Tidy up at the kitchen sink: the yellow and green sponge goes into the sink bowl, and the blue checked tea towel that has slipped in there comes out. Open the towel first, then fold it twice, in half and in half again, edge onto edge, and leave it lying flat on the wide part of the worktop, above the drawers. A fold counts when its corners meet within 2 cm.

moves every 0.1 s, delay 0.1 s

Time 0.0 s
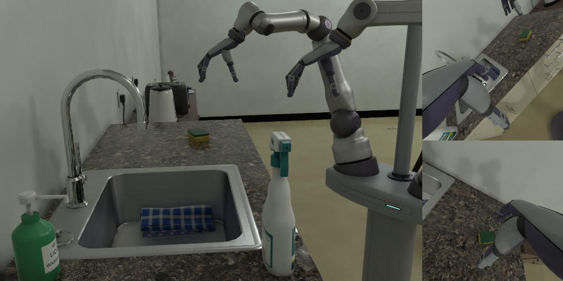C517 R505552635499600500403499523106t516488636i528615637m505616638r482616634 L572552553499600500597501478106t517512636i528385637m505384638r482384634

hold
R498503502500499500500t500506501i499494501m500494500r501494500 L501500497
R496509505500496500500t500511501i499489501m500488500r501488500 L502501493
R492518511500492500500t500507501i499489500m500488500r501489500 L504501486500499500500
R487526517500488500500t500505500i500497500m500495500r500496500 L506501479500498500500
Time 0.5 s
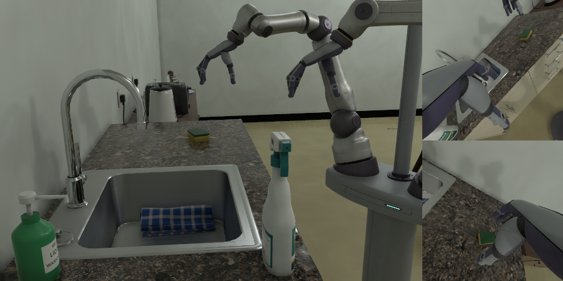C517 R503556637499600500401499517091t517497637i527604638m505605638r483605634 L573553549499600500598501478106t517512636i528385637m506384638r482384634

R483534520500485500500t500501500r500498500 L508502473500498500500
R481537522500483500500t500511501i500496501m500498500 L508502471500498500500
R481538523500482500500t500501500i500498500m500499500 L508502469500497500500
R481538524500482500500t500508501i500496501m500497500r500499500 L509502469
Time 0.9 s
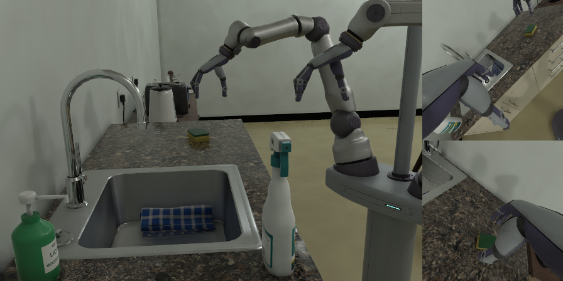C517 R496570645500600500400500495084t517503638i527602639m506603638r483604634 L576553539499600500598501481106t517512636i528385637m505384638r482384634

R481538523500483500500t501519500i499490501m500493500 L509502470499498499500
R481539523500484500500t500499500i500502500m500499500 L509502470499497499500
R482537522500487500500t500505500i500497500m500498500 L509502470
R483535521500490500500t499487499i501506499m500504500 L508502471500498500500
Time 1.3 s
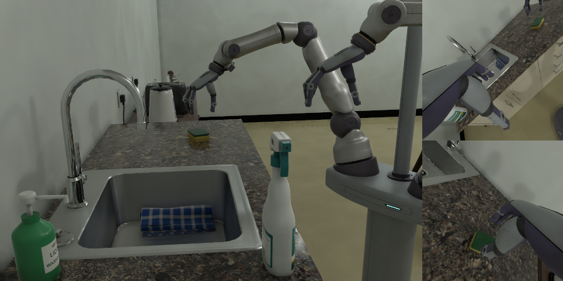C517 R487588656501600500405500470074t517509638i527599639m505600638r484603634 L581554524500600500599500485106t517512636i528385637m505384638r482384634

R487528516500494501500i500503499 L506502477
R492519510 L504501484500499500500
R496509505i500501499 L503500492
R498503502501500500500
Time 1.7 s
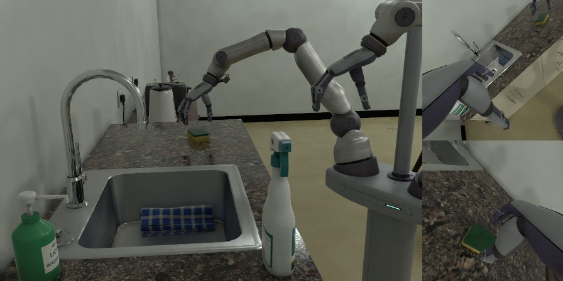C517 R483597662500600499406500465085t516501637i527602638m505603638r484603634 L583555516499600500599501486106t517512636i528385637m505384638r482384634

hold
hold
R501501499 L500500500
R500506499
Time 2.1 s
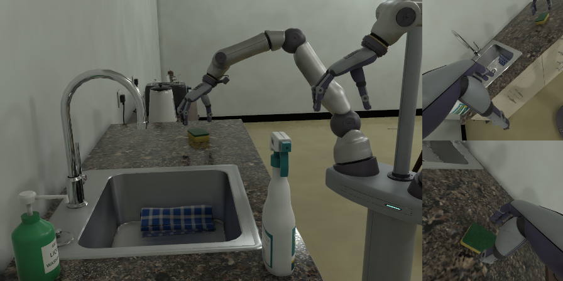C517 R483597662500600500406500465085t516501637i527602638m505603638r484603634 L583555516500600500599500487106t517512636i528385637m506384638r482384634

R498512500
R497519500
R498523500
R499523500
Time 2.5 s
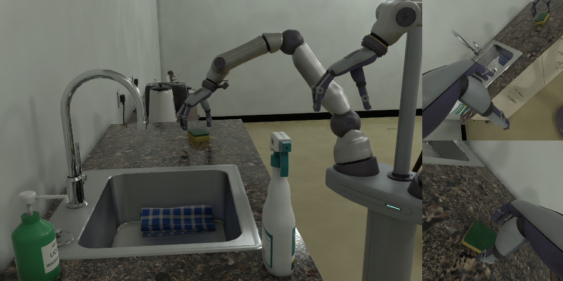C517 R482605661500600500407500464085t516501637i527602638m505603638r484603634 L583555516500600500599500487106t517512636i528385637m506384638r482384634

R500521500
R500517500
R500511500
R500505500
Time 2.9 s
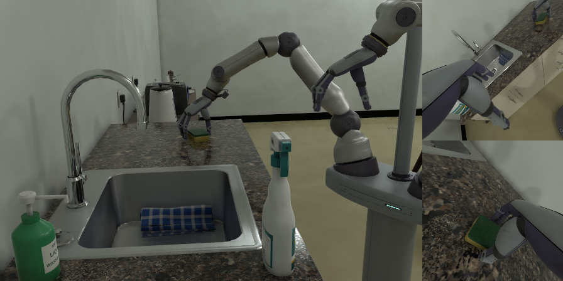C517 R482612661500600500407500464085t516501637i527602638m506603638r484603634 L583555516500600500599500487106t517512636i528385637m505384638r482384634

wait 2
R500500500t500501500i500497500m500497500r500498500
Rt500506500i499491500m500492500r501492500
Rt500510500i499487500m500488500r501488500
Rt500510500i499488500m500488500r501489500
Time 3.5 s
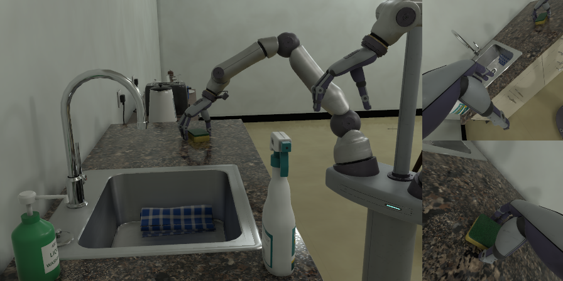C517 R482612662500600500407500465076t516504637i527596638m505597638r484598634 L583555516500600500599500487106t517512636i528385637m505384638r482384634

Rt500509500i499489500m500488500r501488500
Rt500509500i500495500m500495500r500495500
Rt500509500i500495500m500495500r500495500
Rt501504499i500496499m500497499r501493500
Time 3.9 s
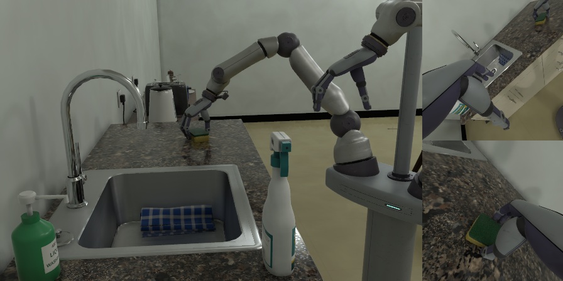C517 R482612661500600500407500464057t516512637i526586638m506586638r485587634 L583555516500600500599500487106t517512636i528385637m506384638r482384634

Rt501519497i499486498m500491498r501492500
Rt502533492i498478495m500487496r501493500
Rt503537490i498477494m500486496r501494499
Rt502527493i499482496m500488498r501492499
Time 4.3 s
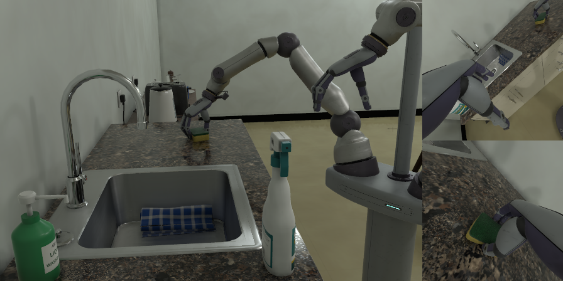C517 R482612661500600500407500464038t517524636i525577637m506579637r486581634 L583555516500600500599500487106t517512636i528385637m505384638r482384634

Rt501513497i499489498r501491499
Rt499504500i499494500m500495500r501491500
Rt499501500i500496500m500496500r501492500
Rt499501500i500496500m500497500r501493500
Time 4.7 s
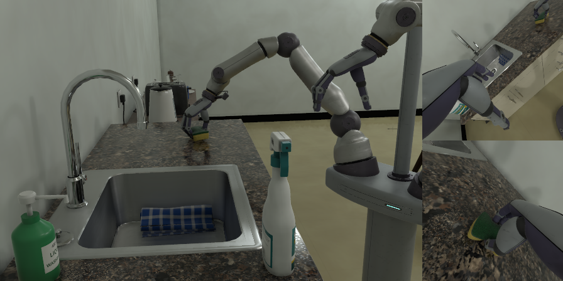C517 R482612661500600500407500464024t518531635i524571637m506572636r486574634 L583555516500600500599500487106t517512636i528385637m506384638r482384634

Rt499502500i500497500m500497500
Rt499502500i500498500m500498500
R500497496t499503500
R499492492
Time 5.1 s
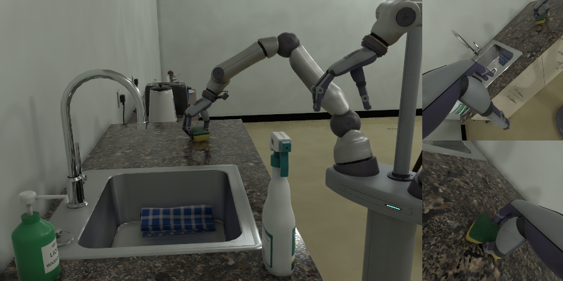C517 R482612661500600500406500465035t517521637i524573638m505572638r487570635 L583555516500600500599500487106t517512636i528385637m506384638r482384634

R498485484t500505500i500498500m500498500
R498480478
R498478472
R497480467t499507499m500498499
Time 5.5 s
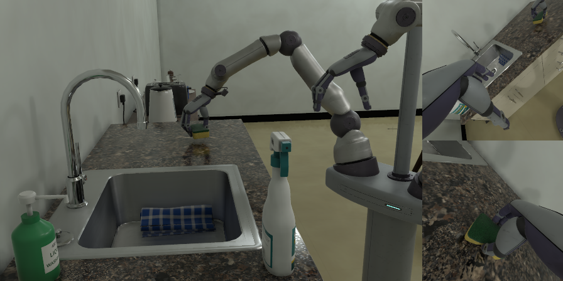C517 R481605654500600500407500465039t517518637i525574639m506572638r487570635 L583555516500600500599500487106t517512636i528385637m505384638r482384634

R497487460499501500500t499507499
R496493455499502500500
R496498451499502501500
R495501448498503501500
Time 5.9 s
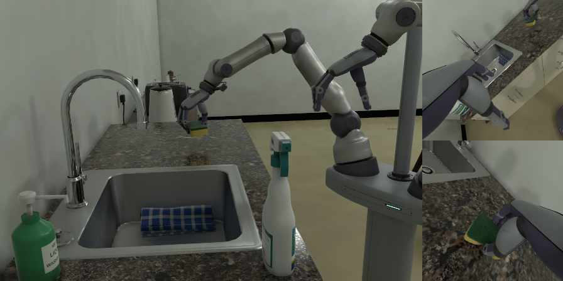C517 R480600638500600500406500466040t517517637i525574639m506572638r487570635 L583555516500600500599500487106t517512636i528385637m505384638r482384634

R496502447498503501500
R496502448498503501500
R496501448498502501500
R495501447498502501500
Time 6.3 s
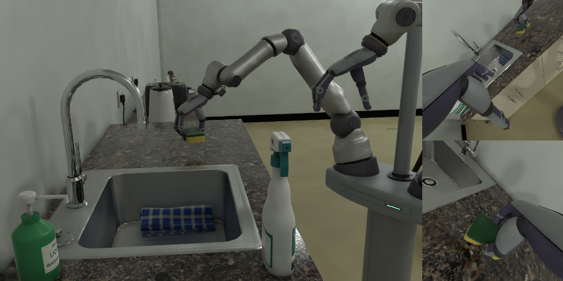C517 R477601613499600497405498470040t517517637i525574639m505572638r487570635 L583555516500600500599500487106t517512636i528385637m506384638r482384634

R495501448498503501500
R495502448498503501500
R496502448498503501500
R495501448498503502500
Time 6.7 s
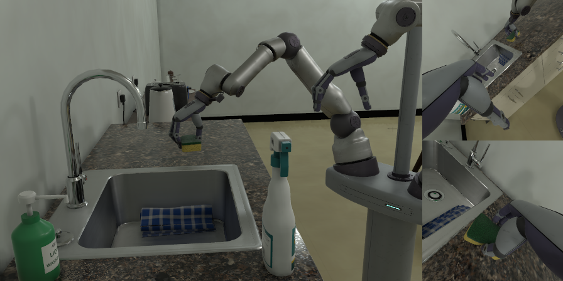C517 R475602590497600495404496474040t517517637i525574639m506572638r487570635 L583555516500600500599500487106t517512636i528385637m505384638r482384634

R495501448
R495501449499502501500
R496502448498503501500
R496502447498503501500
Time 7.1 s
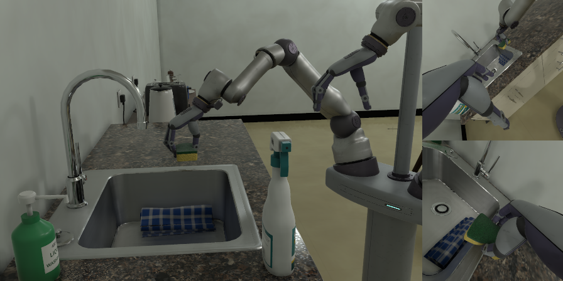C517 R473602570496600494403494477040t517517637i525574639m506572638r487570635 L583555516500600500599500487106t517512636i528385637m505384638r482384634

R495501448498502501500
R495501448499502501500
R495503450499502501500
R496506451498502501500
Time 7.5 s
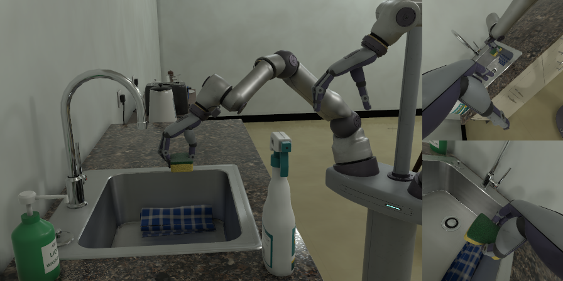C517 R471603544495599491402493481040t517517637i525574639m506572638r487570635 L583555516500600500599500487106t517512636i528385637m505384638r482384634

R496514461498500501500
R496524470497498500500
R495533482497497499500
R496539489497496498500
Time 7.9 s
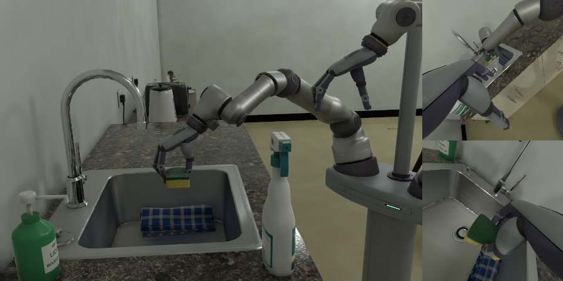C517 R469610529495599488402492481040t517517637i525574639m506572638r487570635 L583555516500600500599500487106t517512636i528385637m505384638r482384634

R497543492496496498500
R497543491496496498500
R497542492497496498500
R497540493497496498500
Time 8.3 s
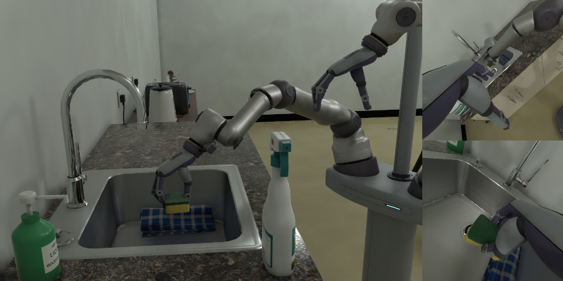C517 R468626525498599484403494476040t517517637i525574639m505572638r487570635 L583555516500600500599500487106t517512636i528385637m506384638r482384634

R498534495498497498500
R498529497499498498500
R499525498500499499500
R499523500501500499500
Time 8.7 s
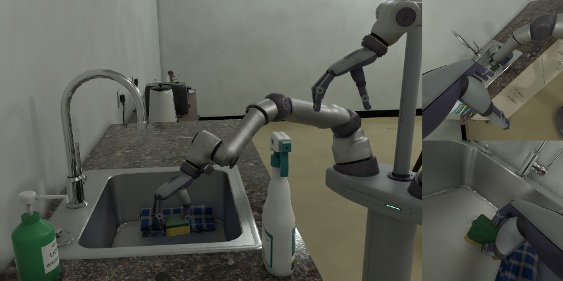C517 R467642523502598481404497471040t517517637i525574639m505572638r487570635 L583555516500600500599500487106t517512636i528385637m506384638r482384634

R500521500501500498500
R500519500501500498500
R500514499501500499500
R500509499
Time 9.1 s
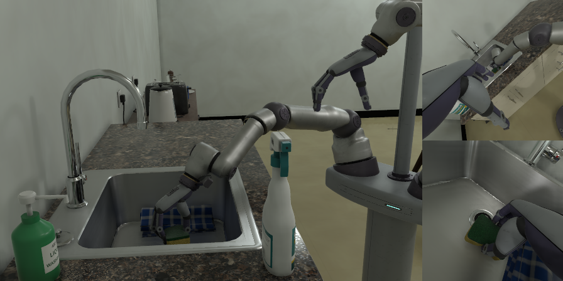C517 R467652523505598483404500471040t517517637i525574639m505572638r487570635 L583555516500600500599500487106t517512636i528385637m506384638r482384634

R500505500
hold
hold
hold
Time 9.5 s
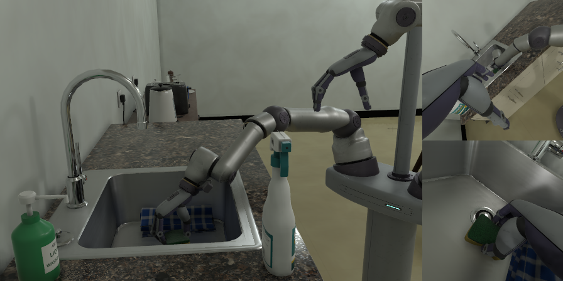C517 R467654523505598483404500471040t517517637i525574639m506572638r487570635 L583555516500600500599500487106t517512636i528385637m505384638r482384634

Rt499506500i500499500m500501500r500499499
Rt499500500i501507500m500509501r499509500
Rt499493500i502517500m500517500r498522500
Rt499491499i502519499m500517499r498524499
Rt500492499i501515498m500517498r498519498
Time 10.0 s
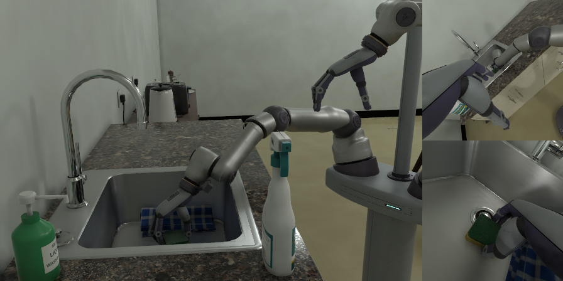C517 R467654523505598483404500471063t516510637i526590639m505589638r485590635 L583555516500600500599500487106t517512636i528385637m505384638r482384634

Ri501507499m500510499r499508498
Rt500498500i500501500m500504500r500502499
Rr500499500
Rt500501500m500499500
Rm500499500
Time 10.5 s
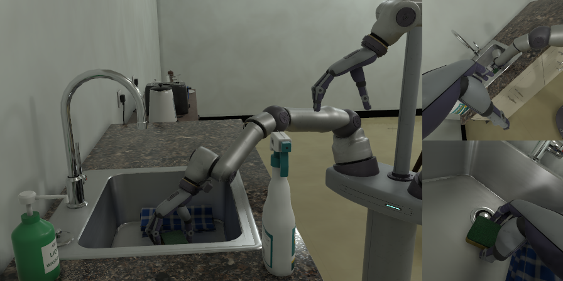C517 R467654523505598483404500471074t516506637i527596638m505597638r484597634 L583555516500600500599500487106t517512636i528385637m506384638r482384634

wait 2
R500495500
R500489500500500501500
R500481502499500502500
R501478505500501502500
R502478514502504502500
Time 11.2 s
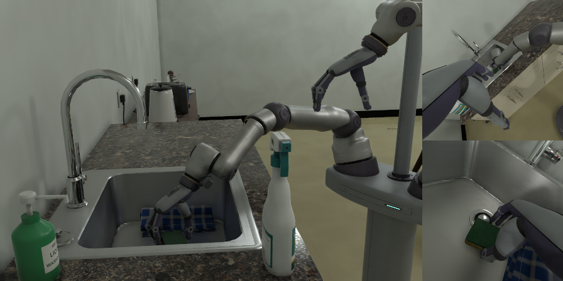C517 R467649523504598483404498471074t516506637i527596638m506597638r484597634 L583555516500600500599500487106t517512636i528385637m506384638r482384634

R504484523505507500500
R504491533507509499500
R505497539510511498500
R505499541511511498500
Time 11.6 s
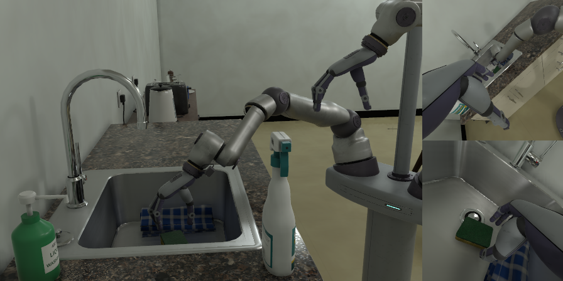C517 R469642535501600490402499482074t516506637i527596638m506597638r484597634 L583555516500600500599500487106t517512636i528385637m505384638r482384634

R504500536510510498500
R503501527507508499500
R502501517505505499500
R501500508
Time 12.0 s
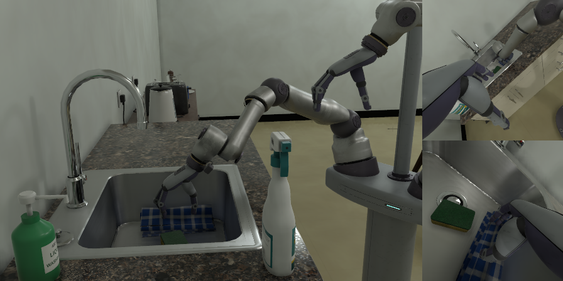C517 R470642548503600501400503495074t516506637i527596638m506597638r484597634 L583555516500600500599500487106t517512636i528385637m505384638r482384634

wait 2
R500500500
hold
Rt500504500i500498500m500497500r500497500
Rt500509500i499492500m500492500r501491500
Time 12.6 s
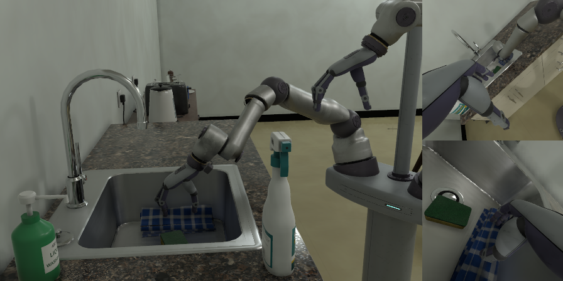C517 R470642550503600504400504496074t516506637i527596638m505597638r484597634 L583555516500600500599500487106t517512636i528385637m505384638r482384634

Rt500512500i499489500m500488500r501488500
Rt500501500i500500499m500499500r500495500
Rt500510499i500496499m500498499r500496500
Rt500501500i500497500m500497500
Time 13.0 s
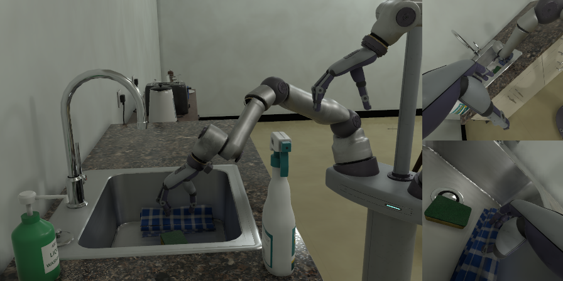C517 R470642550503600504400504496058t516515637i526590638m505589638r485587634 L583555516500600500599500487106t517512636i528385637m505384638r482384634

Rt500503500i500495500r500497500
Ri500500501m500499500r500498500
Rt501515498i499492499m500497499r500496500
Rt500501500i500498500m500498500r500499500
